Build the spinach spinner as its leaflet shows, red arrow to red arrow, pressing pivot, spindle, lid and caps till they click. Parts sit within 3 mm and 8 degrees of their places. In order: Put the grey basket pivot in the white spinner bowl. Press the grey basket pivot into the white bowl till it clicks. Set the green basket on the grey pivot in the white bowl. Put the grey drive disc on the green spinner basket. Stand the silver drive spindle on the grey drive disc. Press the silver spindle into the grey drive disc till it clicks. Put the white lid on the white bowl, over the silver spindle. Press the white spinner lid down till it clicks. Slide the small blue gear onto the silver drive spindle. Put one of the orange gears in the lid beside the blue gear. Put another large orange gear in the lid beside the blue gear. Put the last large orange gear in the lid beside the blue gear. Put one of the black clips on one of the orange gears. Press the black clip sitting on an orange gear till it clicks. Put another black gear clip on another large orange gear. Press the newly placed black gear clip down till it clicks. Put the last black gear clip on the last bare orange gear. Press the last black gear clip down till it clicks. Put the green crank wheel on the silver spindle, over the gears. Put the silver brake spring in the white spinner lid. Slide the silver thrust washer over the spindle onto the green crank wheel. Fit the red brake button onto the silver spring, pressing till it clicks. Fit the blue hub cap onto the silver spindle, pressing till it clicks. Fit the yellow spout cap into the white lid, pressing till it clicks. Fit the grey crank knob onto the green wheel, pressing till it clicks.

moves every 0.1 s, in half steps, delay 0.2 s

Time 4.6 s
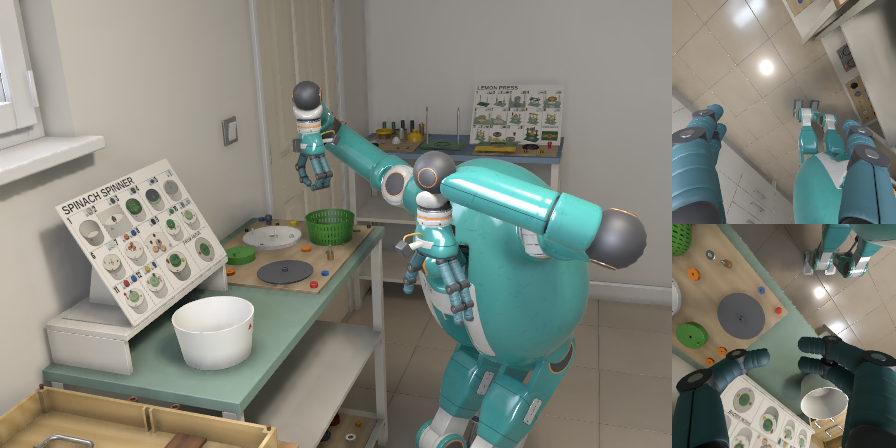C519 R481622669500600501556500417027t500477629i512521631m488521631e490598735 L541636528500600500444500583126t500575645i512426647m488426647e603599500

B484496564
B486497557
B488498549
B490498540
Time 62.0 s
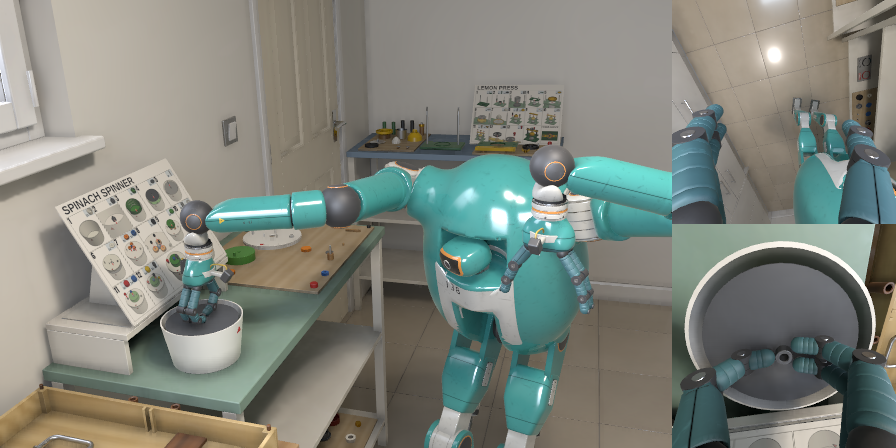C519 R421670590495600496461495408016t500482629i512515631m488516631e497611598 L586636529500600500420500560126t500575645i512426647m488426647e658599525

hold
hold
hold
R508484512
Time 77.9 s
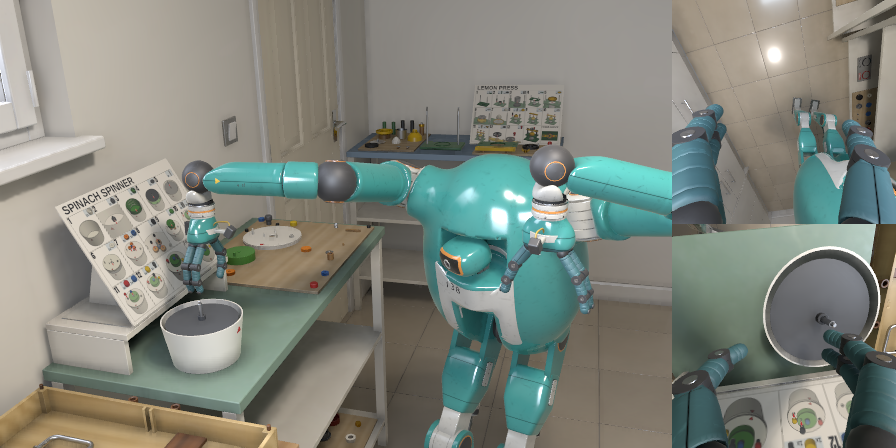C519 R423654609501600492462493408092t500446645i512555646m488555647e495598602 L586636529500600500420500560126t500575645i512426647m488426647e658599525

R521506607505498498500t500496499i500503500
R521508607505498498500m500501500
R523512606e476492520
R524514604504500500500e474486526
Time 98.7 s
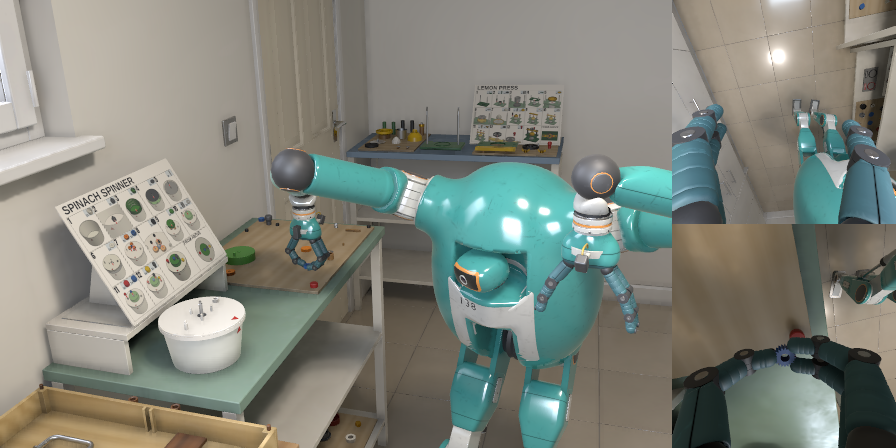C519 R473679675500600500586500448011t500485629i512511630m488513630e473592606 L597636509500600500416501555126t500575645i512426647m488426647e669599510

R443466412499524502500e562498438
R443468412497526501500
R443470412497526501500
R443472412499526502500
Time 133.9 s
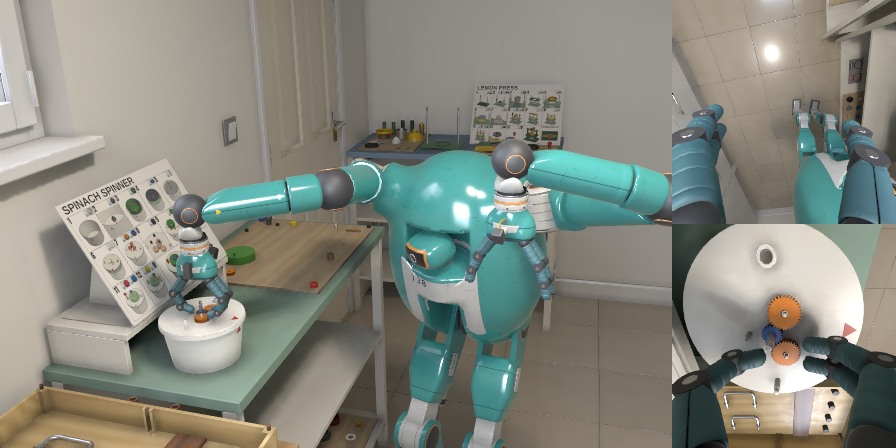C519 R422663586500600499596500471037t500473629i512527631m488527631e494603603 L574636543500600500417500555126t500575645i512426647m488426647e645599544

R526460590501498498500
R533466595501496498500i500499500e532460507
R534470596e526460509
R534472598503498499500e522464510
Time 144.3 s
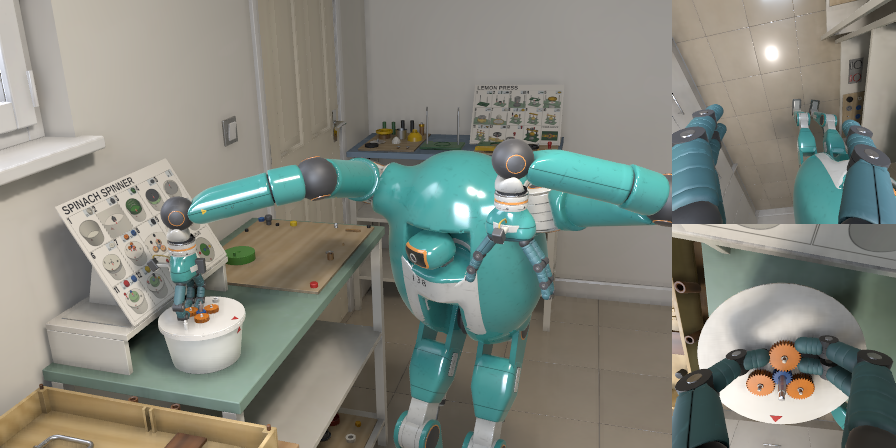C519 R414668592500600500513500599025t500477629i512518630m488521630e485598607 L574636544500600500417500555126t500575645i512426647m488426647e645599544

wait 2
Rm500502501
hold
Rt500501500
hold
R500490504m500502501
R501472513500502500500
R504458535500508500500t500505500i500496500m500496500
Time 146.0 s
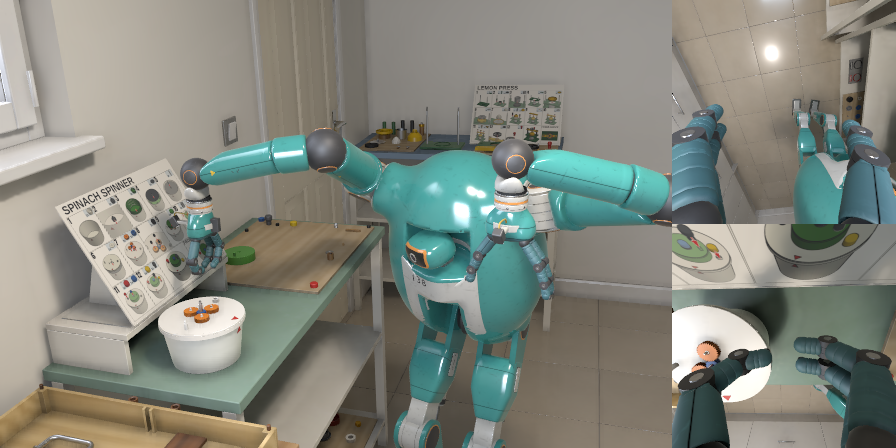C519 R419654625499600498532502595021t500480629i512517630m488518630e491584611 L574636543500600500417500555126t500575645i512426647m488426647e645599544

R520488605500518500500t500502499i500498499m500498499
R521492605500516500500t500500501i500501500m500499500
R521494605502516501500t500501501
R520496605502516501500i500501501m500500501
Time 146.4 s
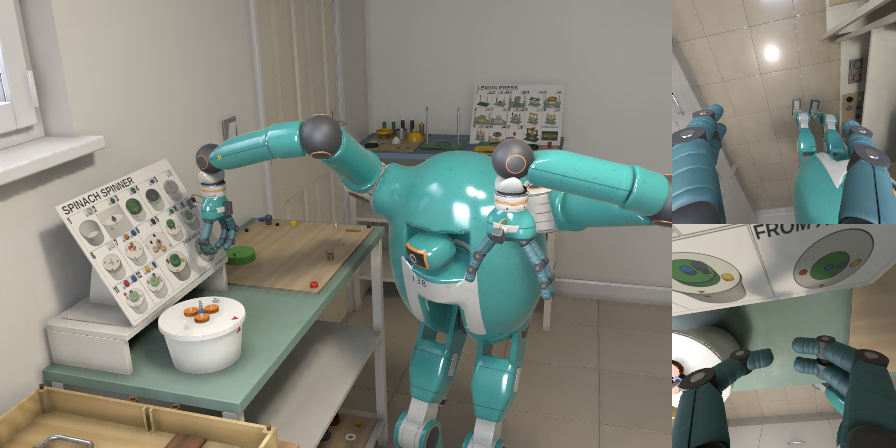C519 R423651648498600498544503590018t500481628i512516630m488517630e489577616 L574636543500600500417500555126t500575645i512426647m488426647e645599544

R520500605501516498500
R520504605503516499500
R518508604502518501500
R513514604502518501500
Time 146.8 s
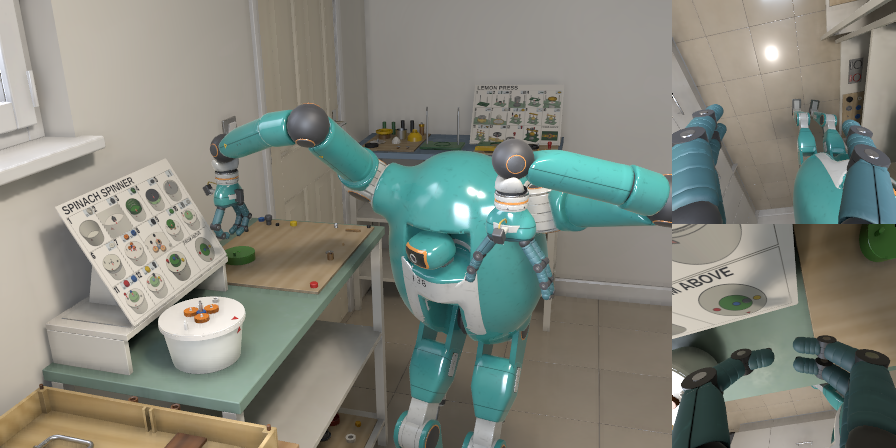C519 R427651668498600498553503585018t500482630i512517631m488517631e482572623 L574636543500600500417500555126t500575645i512426647m488426647e645599544

R511518605502516501500
R506524605502516501500
R501526603500516500500
R497530601500516500500
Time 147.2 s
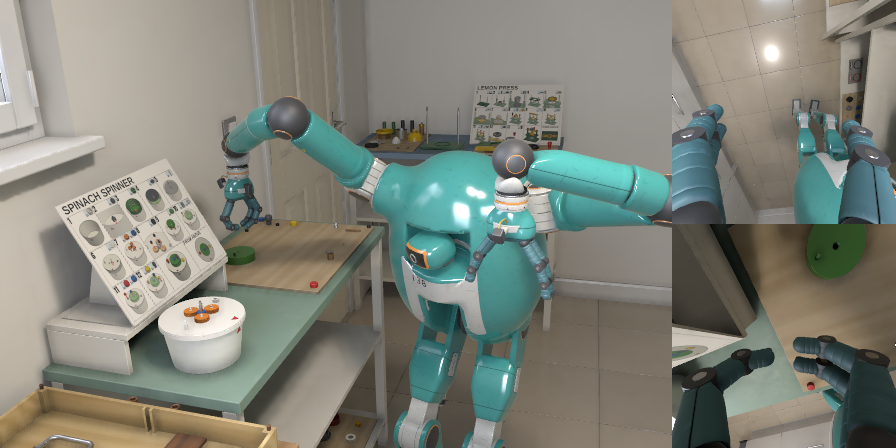C519 R429654691497600499563503577018t500482630i512517631m488517631e471570635 L574636543500600500417500555126t500575645i512426647m488426647e645599544

R493532600502516501500
R491532601502516501500
R490532603501516503500
R488532602501518503500
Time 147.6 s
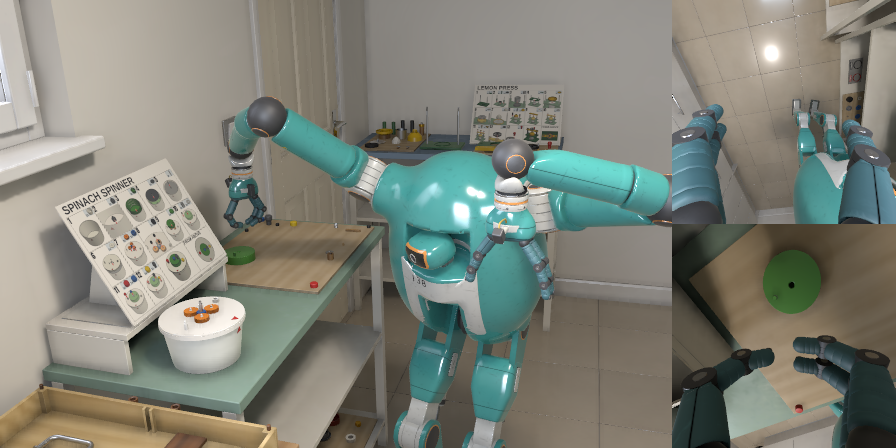C519 R428661716496600499573503568018t500482630i512517631m488517631e457571652 L574636543500600500417500555126t500575645i512426647m488426647e645599544

R487530599502518501500
R487530599502516501500
R484530600501516503500
R484530600501516503500
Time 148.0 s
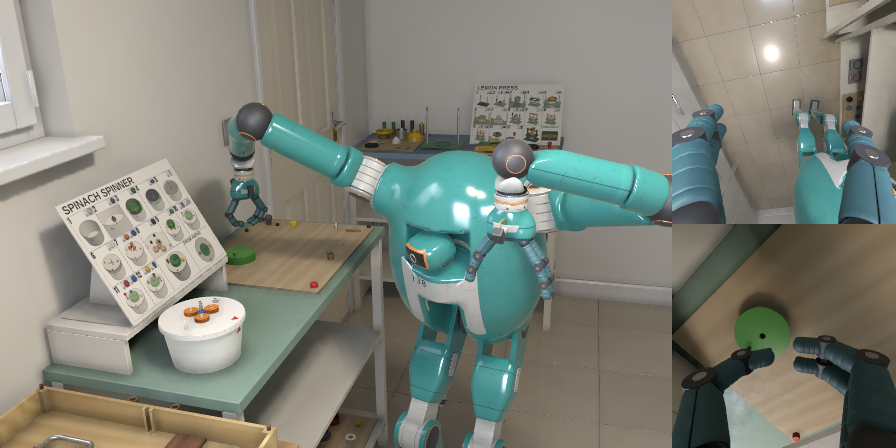C519 R425668738496600500582504558018t500482630i512517631m488517631e448577672 L574636544500600500417500555126t500575645i512426647m488426647e645599544

R486530601501516503500
R486530601503516503500
R486530601503516503500
R486530597501516503500
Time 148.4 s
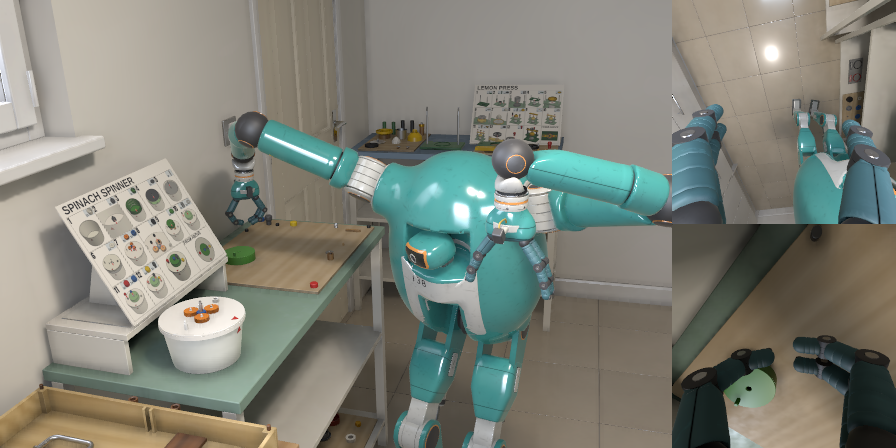C519 R422674761495600500588504547018t500482630i512517631m488517631e444586692 L574636543500600500417500555126t500575645i512426647m488426647e645599544

R486532592501516503500
R487530579501514503500
R491526561501510503500
R494518539502506501500
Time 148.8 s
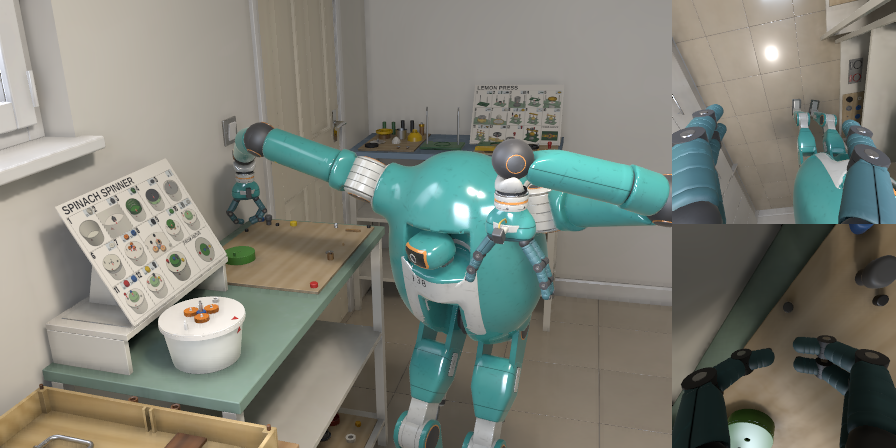C519 R419681782494600501593505536018t500482630i512517631m488517631e446598713 L574636544500600500417500555126t500575645i512426647m488426647e645599544

R495508515
hold
hold
hold
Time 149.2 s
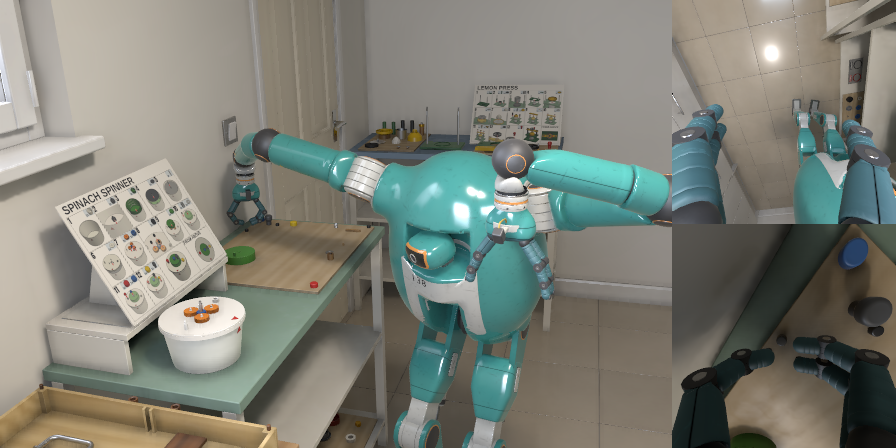C519 R418684789494600502594505533018t500482630i512517631m488517631e450604723 L574636544500600500417500555126t500575645i512426647m488426647e645599544

R498516499
R495530498
R496534498
R498528499
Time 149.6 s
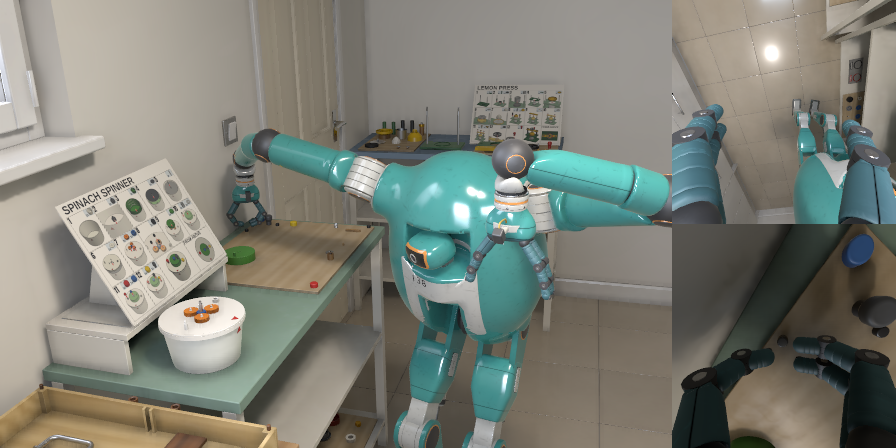C519 R418686789494600502594505533018t500482630i512517631m488517631e450604723 L574636543500600500417500555126t500575645i512426647m488426647e645599544

R500516500
hold
R498506499m500501501
Rt500504500i500496500m500497501
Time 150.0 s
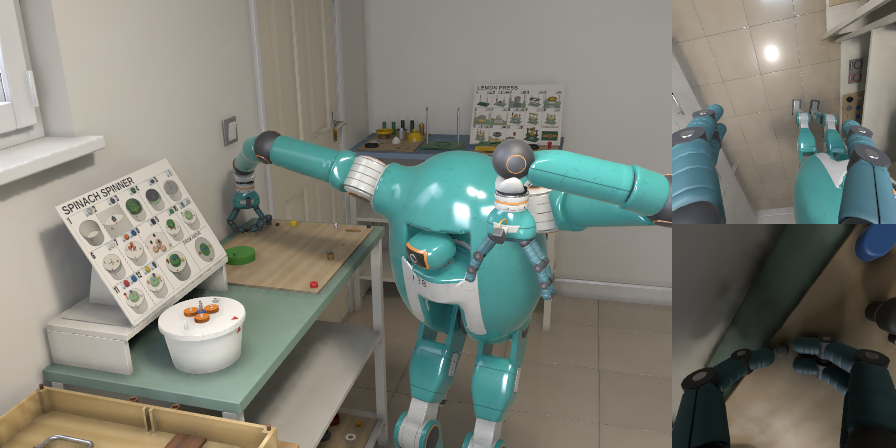C519 R417691788494600502594505533018t500482630i512517631m488516630e450606724 L574636543500600500417500555126t500575645i512426647m488426647e645599544

Rt500505500i500495500m500496501
Rt500505500i500495500
Rt500504500i500495500m500496501
Rt500503500i500495500
Rt500498500i500500499m500496501
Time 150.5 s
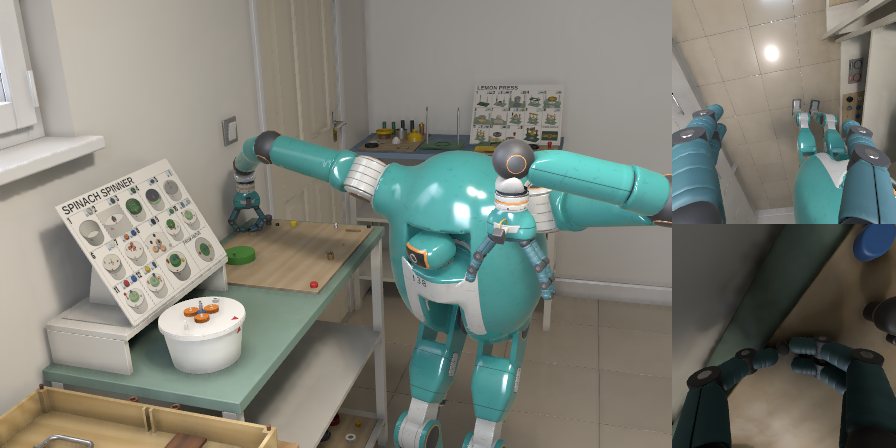C519 R418691789494600503594504533011t500486630i512513631m488514630e450606725 L574636543500600500417500555126t500575645i512426647m488426647e645599544

Ri500501500m500496501
Rm500496501
Rm500496501
Rm500495501
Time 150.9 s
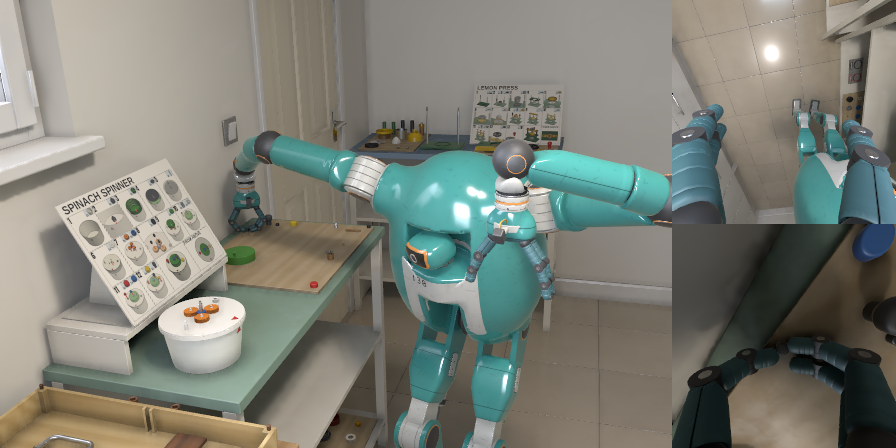C519 R418691789494600503594504533010t500486630i512512631m488512630e450606724 L574636543500600500417500555126t500575645i512426647m488426647e645599544

hold
hold
Rm500495501
hold
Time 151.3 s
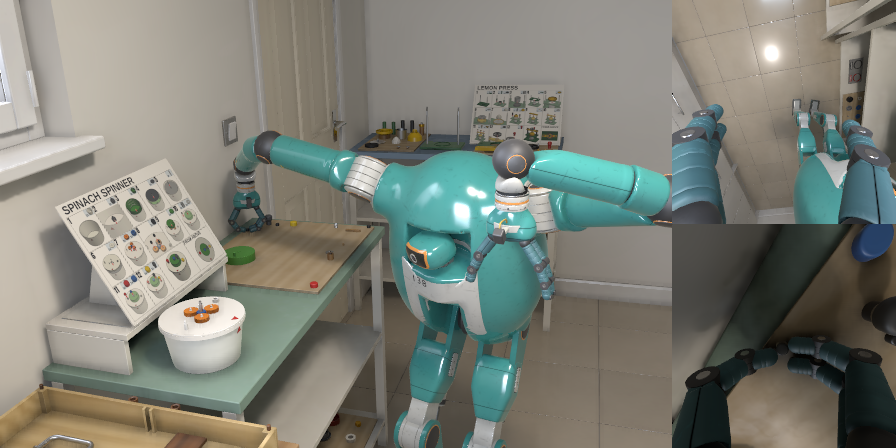C519 R418690789495600503594504533009t500485630i512512631m488510630e450606725 L574636543500600500417500555126t500575645i512426647m488426647e645599544

hold
Rt500502499i500498499m500499500
Rt500504498i500497498m500498499
Rt500506497i500495498m500497498
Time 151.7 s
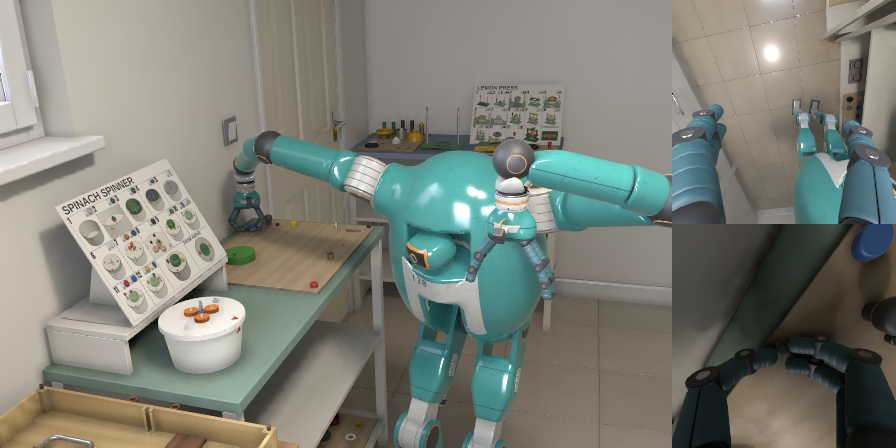C519 R418690789495600503594504533008t500485630i512512631m488508631e450606725 L574636543500600500417500555126t500575645i512426647m488426647e645599544

hold
hold
Rm500498500
hold
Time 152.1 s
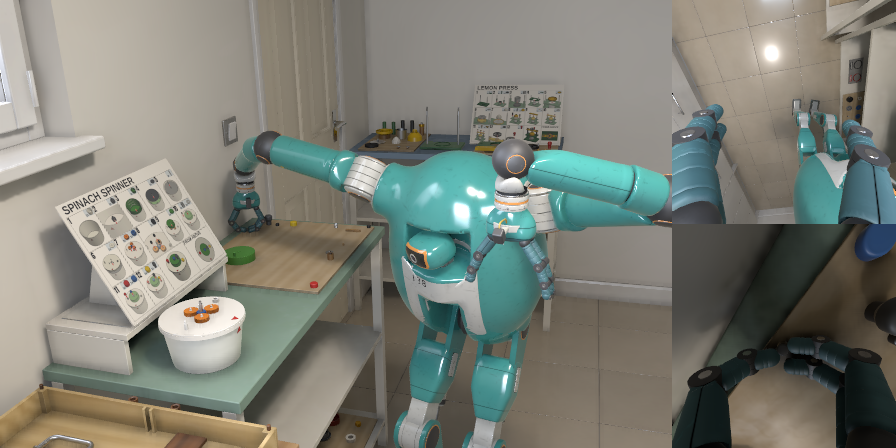C519 R418691789494600502594505533005t500487629i512512630m488507629e450606725 L574636543500600500417500555126t500575645i512426647m488426647e645599544

Rt500504498
R497500497i500495499m500499500
R497488492
R499470482t500504498i500494498m500499500
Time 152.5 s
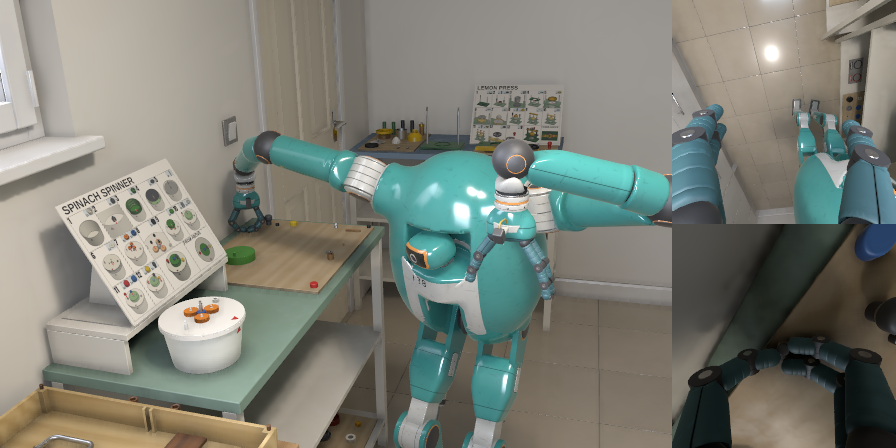C519 R418691789494600503594505533003t500488629i512512630m488504629e450606724 L574636543500600500417500555126t500575645i512426647m488426647e645599544

R504450465t500503499m500500501
R505438443t500502499i500496498m500501501
R506436426i500496499
R506438415
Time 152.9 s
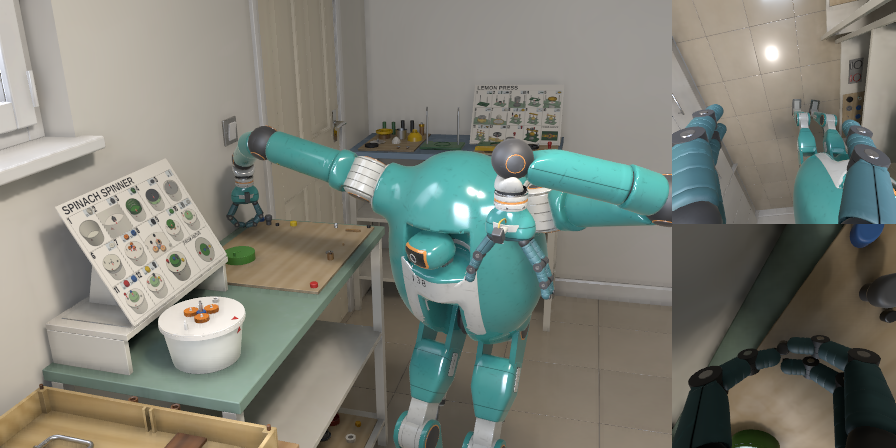C519 R418685784494600502594505533003t500488629i512511631m488504629e448601718 L574636544500600500417500555126t500575645i512426647m488426647e645599544

R507440409t500503498i500496498
R508444407t500504498i500495498
R507448405m500499500
R507450405t500505497i500494497m500499499
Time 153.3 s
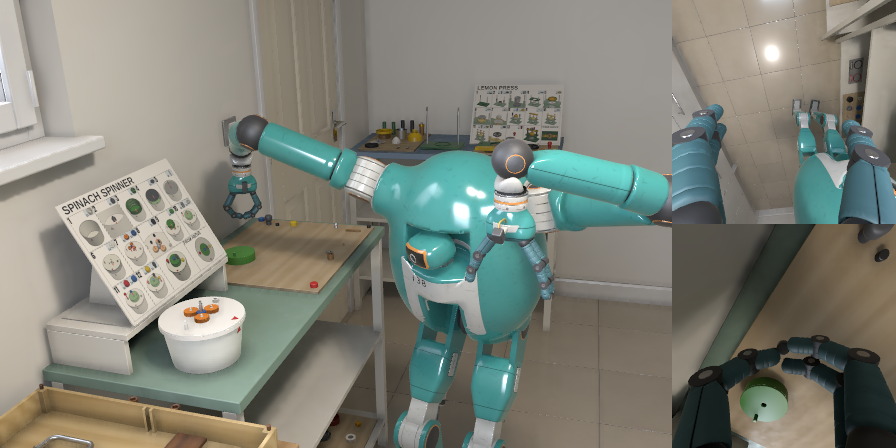C519 R419670764493600503594505533003t500488630i512511631m488505629e443590698 L574636543500600500417501555126t500575645i512426647m488426647e645599544

R508454403
R508456401m500499499
R507458398t500506497i500493497m500499500
R507462398
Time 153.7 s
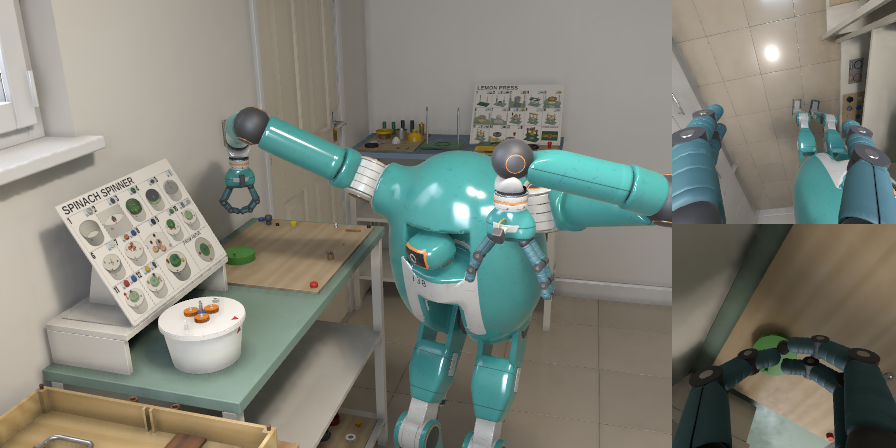C519 R421659743493600503594505533003t500488630i512511631m488504629e445581676 L574636543500600500417501555126t500575645i512426647m488426647e645599544

R507466398498500499500
R506468398
R506472396t500504497
R506474396i500494497
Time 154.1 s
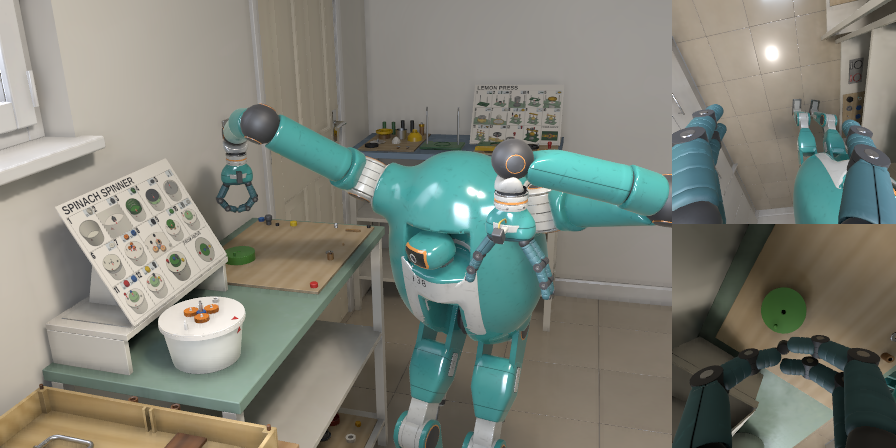C519 R423651720493600503594505533002t500488630i512511631m488503629e453576655 L574636543500600500417501555126t500575645i512426647m488426647e645599544

R507476394t500503498m500501500
R507478394499500502500
R505482393t500502499i500495498m500502501
R505486393m500501501
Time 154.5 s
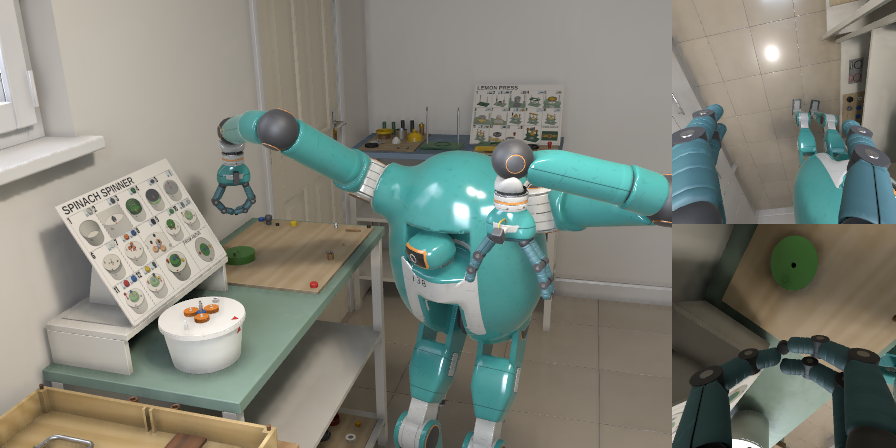C519 R425646700494600503594505533002t500488630i512511631m488503629e465576635 L574636543500600500417501555126t500575645i512426647m488426647e645599544

R505490393498500499500
R504492392t500503498e564518449
R504496391e567520453
R504498391
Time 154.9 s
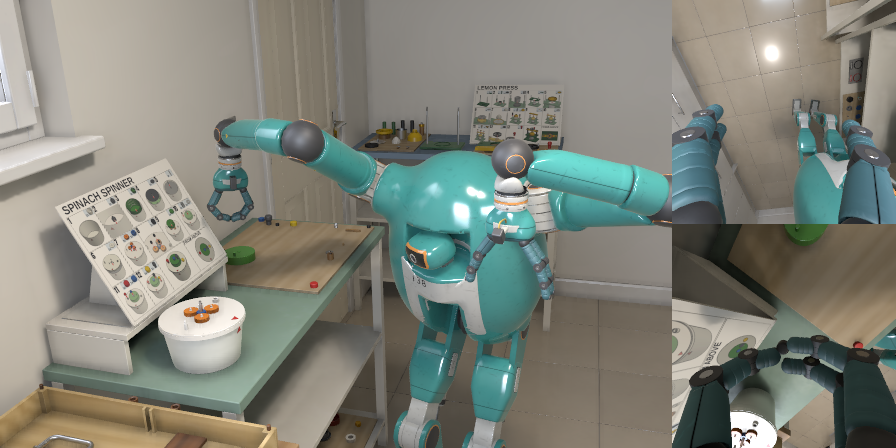C519 R427643673493600503594505533003t500488630i512511631m488504630e479580619 L574636543500600500417501555126t500575645i512426647m488426647e645599544

R502502392
R502502392497500501500
R502508392
R499512393
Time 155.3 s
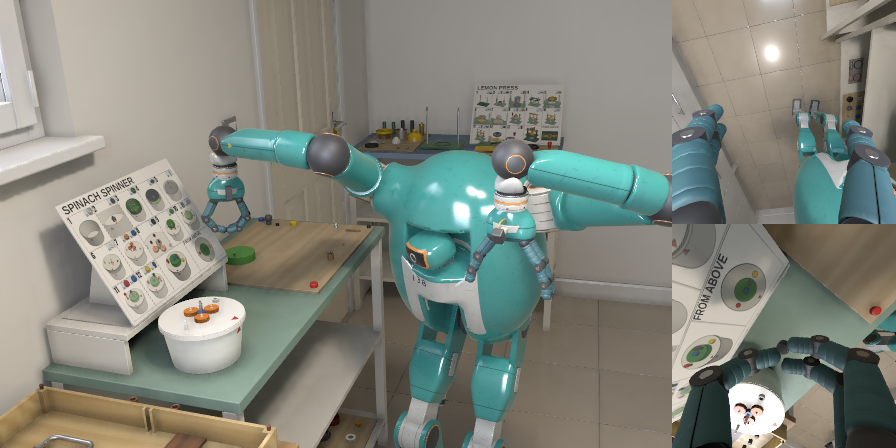C519 R428642649494600503594505533003t500488630i512511631m488504630e493586610 L574636543500600500417500555126t500575645i512426647m488426647e645599544

R497516392
R497518392i500496498
R496520394497500501500e520522489
R494522395
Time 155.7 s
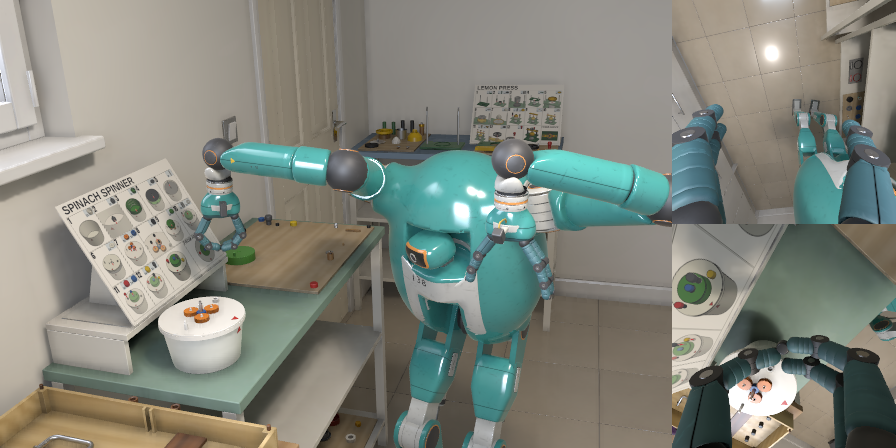C519 R428645626494600503594505532003t500488630i512511631m488504630e501594604 L574636543500600500417500555126t500575645i512426647m488426647e645599544

R489524395i500495498
R487528396t500504497m500499499
R484532401
R481532409t500505497i500494497
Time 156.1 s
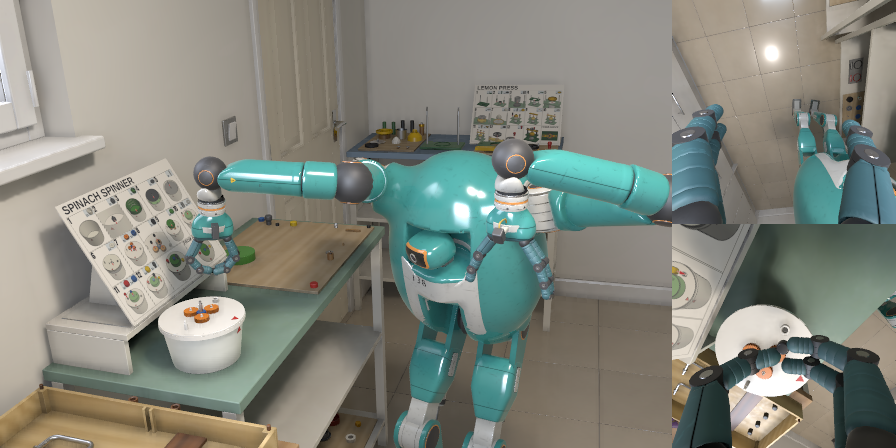C519 R427650605493600503594505532003t500488630i512511631m488504630e504600602 L574636544500600500417500555126t500575645i512426647m488426647e645599544

R481528428496500500500m500499500
R485524450i500493497
R490514474m500499500
Rt500504498i500495498m500501500
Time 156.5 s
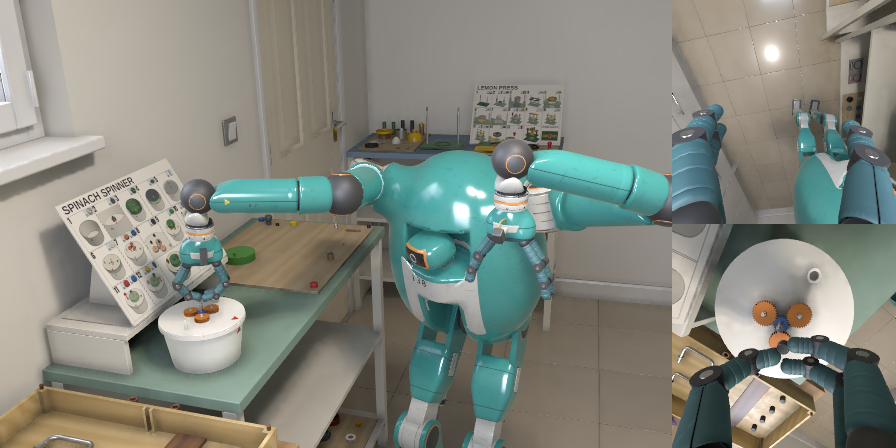C519 R423657585494600503595505532002t500488630i512511631m488503629e499605601 L574636543500600500417500555126t500575645i512426647m488426647e645599544

Rt500503498i500496498
R500498500
hold
R500502500
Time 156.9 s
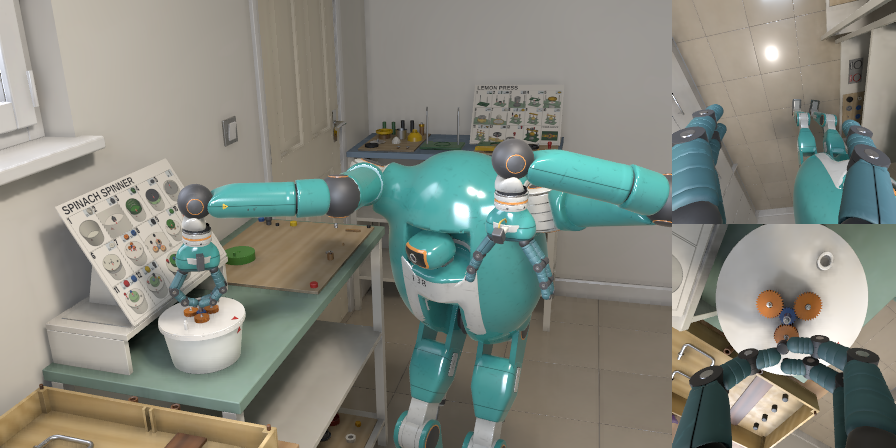C519 R422658583494600502594505532003t500488630i512511631m488504629e497607601 L574636544500600500417500555126t500575645i512426647m488426647e645599544

R502510501
R503518499
R502518496
R501514498
R500510500
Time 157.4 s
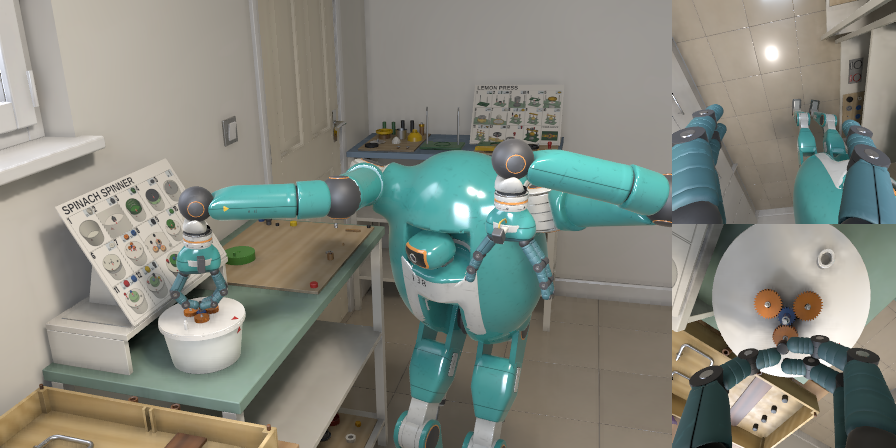C519 R423660583494600502595505532003t500488630i512511631m488504629e497608601 L574636543500600500417500555126t500575645i512426647m488426647e645599544

R500510500
R500512500
R499514502
hold
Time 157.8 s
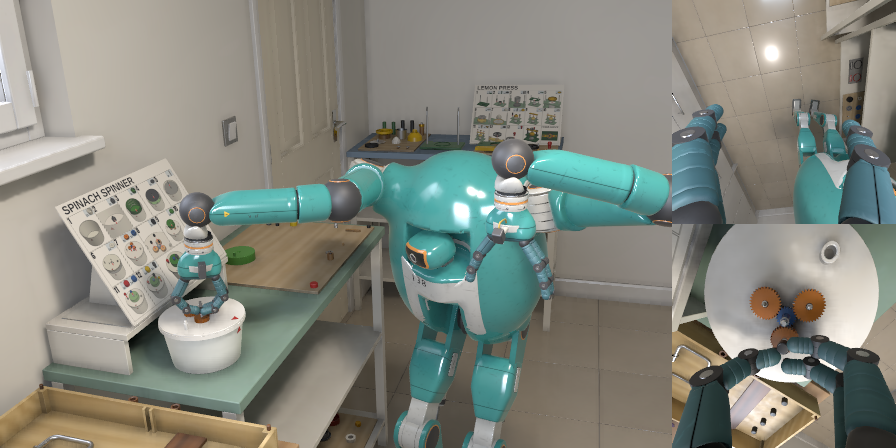C519 R423663582494600502594506532003t500488630i512511631m488504629e498609601 L574636543500600500417500555126t500575645i512426647m488426647e645599544

R500502500
hold
hold
Rt500501499i500498499
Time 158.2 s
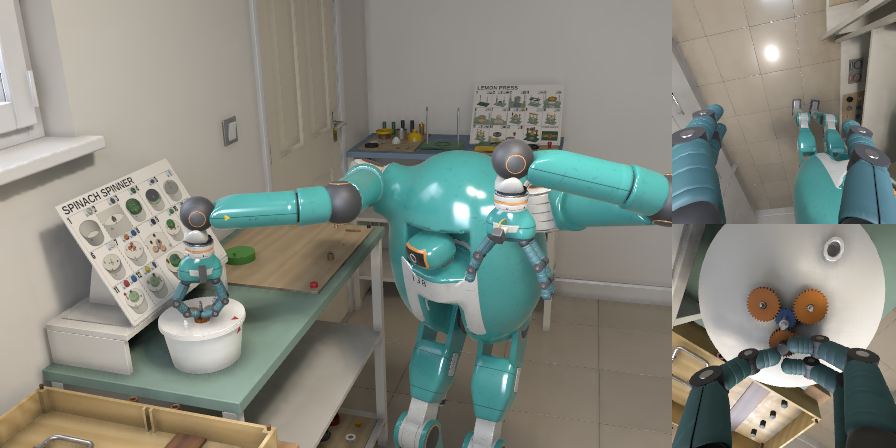C519 R423665582494600502594505532003t500488630i512511631m488504629e498610601 L574636543500600500417500555126t500575645i512426647m488426647e645599544

Rt500500501i500499500
Rt500498500i500502500m500502500
Rt500497500i500503500m500503500
Rt500496499i500504499m500505500
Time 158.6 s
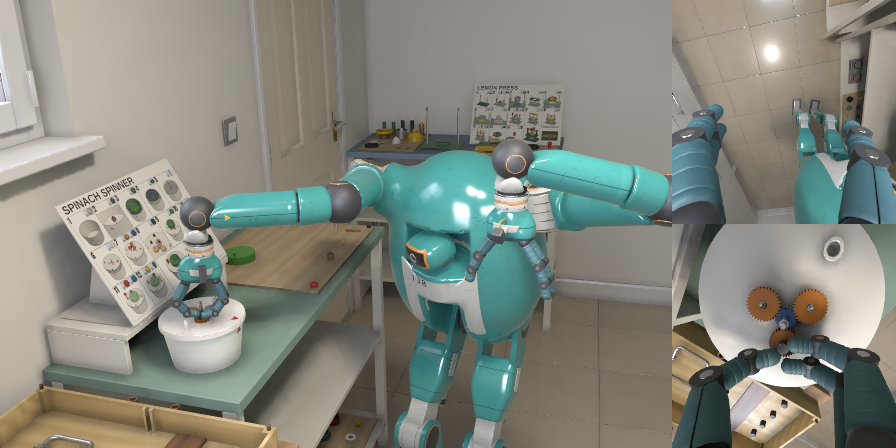C519 R423665582494600502594505532003t500488630i512511631m488504629e498610601 L574636543500600500417500555126t500575645i512426647m488426647e645599544

Ri500503500
Rt500499500i500501500m500506501
Rm500505501
Rt500501500m500504501
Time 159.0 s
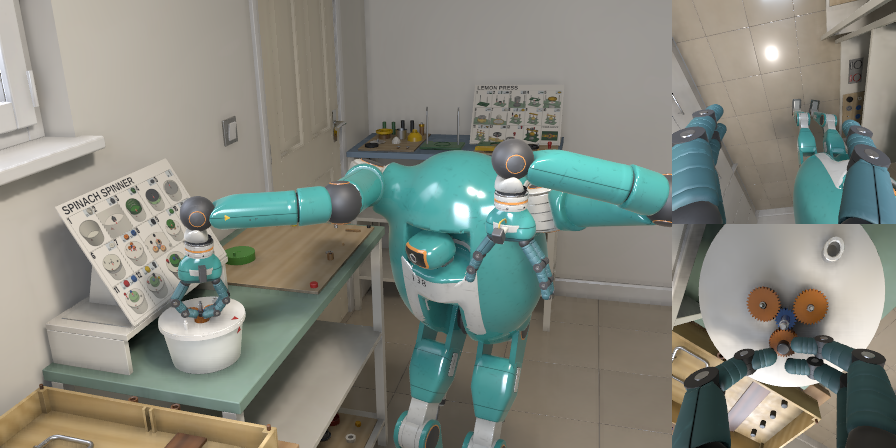C519 R423665582494600502594506532011t500484630i512515631m488508629e498610601 L574636543500600500417500555126t500575645i512426647m488426647e645599544

hold
Ri500499499
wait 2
R503488503m500501500
R506478507
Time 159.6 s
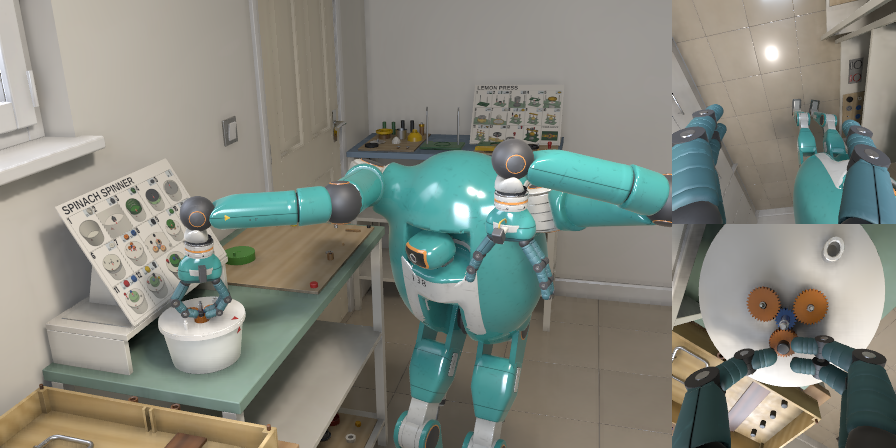C519 R423665582494600502594505532013t500484630i512515631m488513630e498610601 L574636543500600500417500555126t500575645i512426647m488426647e645599544

R514482513
R521496518
R514506513
R504510506
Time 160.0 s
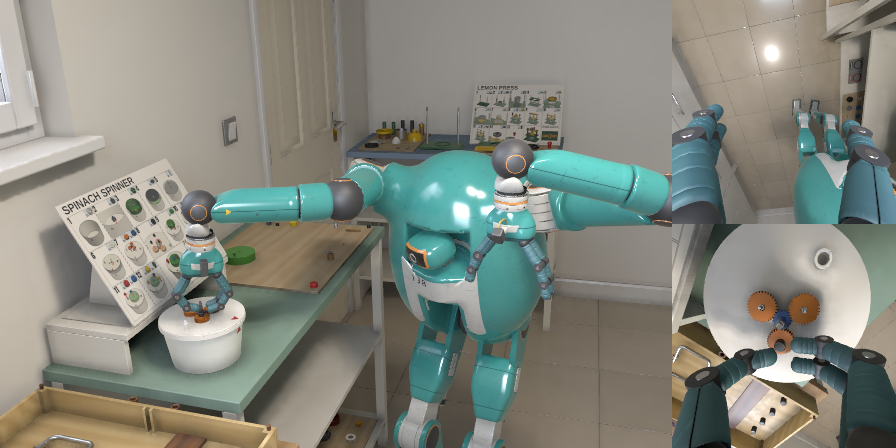C519 R424662584494600502595506532013t500484630i512514630m488514630e500608600 L574636543500600500417500555126t500575645i512426647m488426647e645599544

R499514502e500500500
R500516500
R501520498
R501524498
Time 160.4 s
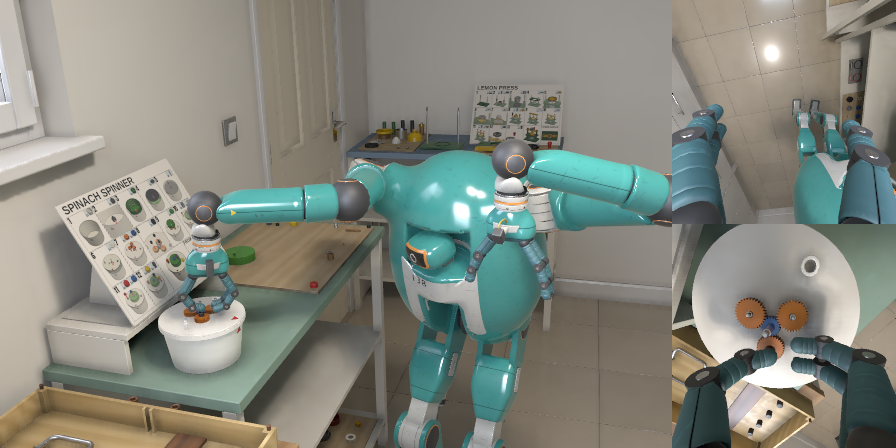C519 R426663586493600502594506532013t500485629i512514630m488514630e502609600 L574636543500600500417500555126t500575645i512426647m488426647e645599544

R503524499
R503522499t500498504
R503522499t500497505
R504520500
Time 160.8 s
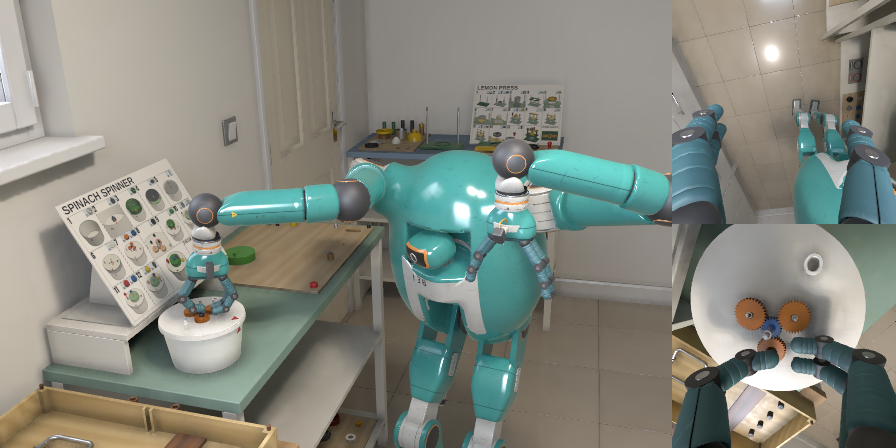C519 R425665586492600501594507532011t500487626i512514630m488514630e502609600 L574636544500600500417500555126t500575645i512426647m488426647e645599544

R504508500t500496506
R503492499t500496507
R502476501
R500464500t500497504
R500472500t500500499
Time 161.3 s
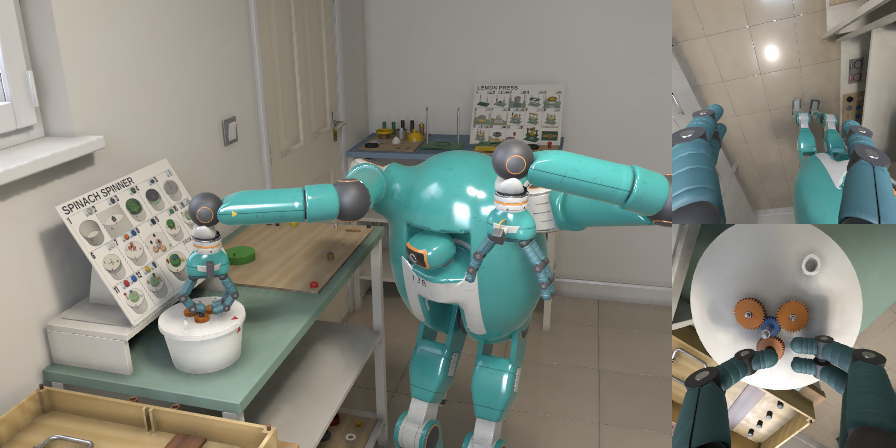C519 R426664586493600502594506532012t500485628i512514630m488514630e502609600 L574636544500600500417500555126t500575645i512426647m488426647e645599544

R500490500t500502497
hold
hold
R505492524500498500500t500498499i500503500m500503500
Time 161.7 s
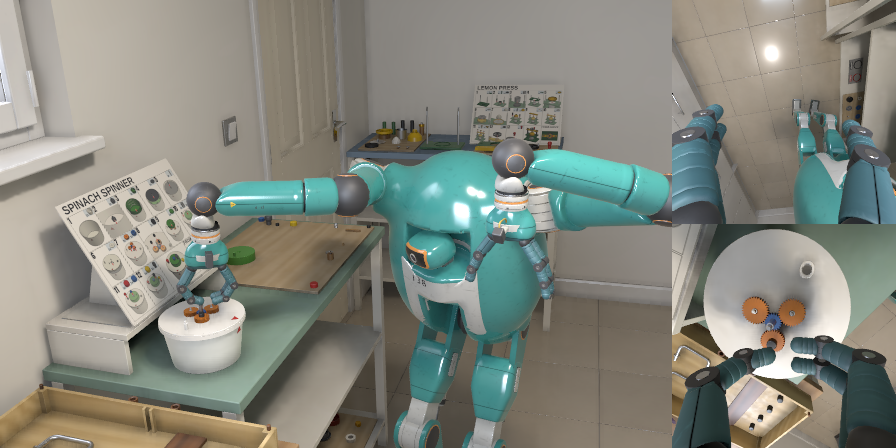C519 R426659586493600502594506532014t500484630i512514630m488514630e502606600 L574636544500600500417500555126t500575645i512426647m488426647e645599544

R511482551501496498500
R516476577501494498500t500498500i500502500
R518478593501492498500
R518484604503492499500e515474505
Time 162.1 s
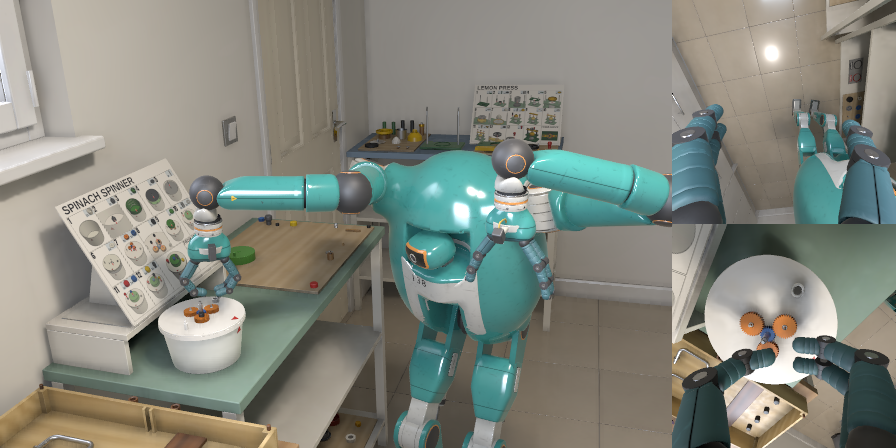C519 R427656593494600502594505534017t500483629i512517630m488517630e503605601 L574636543500600500417500555126t500575645i512426647m488426647e645599544

R518488608503492499500e508474506
R517496610501492498500e497476507
R515502611501492498500e488478508
R512504612503492499500e478478510
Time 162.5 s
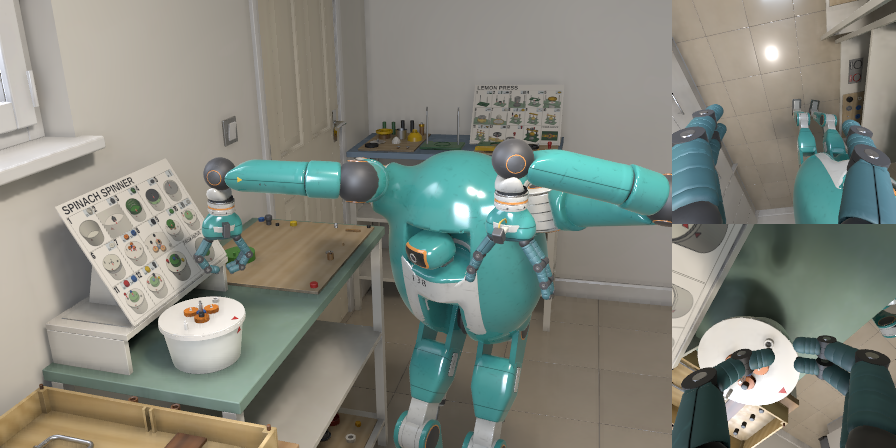C519 R431653616494600501591505540018t500482629i512517630m488517630e507599601 L574636543500600500417500555126t500575645i512426647m488426647e645599544

R512508612503492499500e471478511
R511510610503492499500
R511516610503492497500
R511516610503492499500
